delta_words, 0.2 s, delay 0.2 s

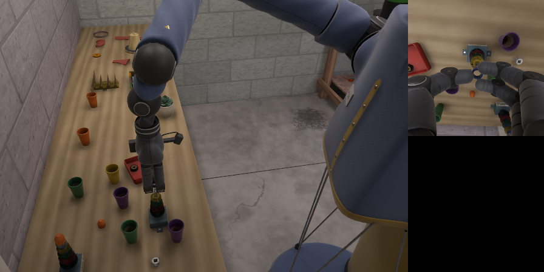R -132 657 649, 0 100 0, 19 0 -98, 4, tips 0 -15 159, 15 12 161, -15 10 159. Camera 1556, 0 60 80, 100 -1 0

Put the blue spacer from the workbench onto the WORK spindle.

R down 7 near 1 tipaway 3 tipright 5 close 4t500501499i500497498m500499500
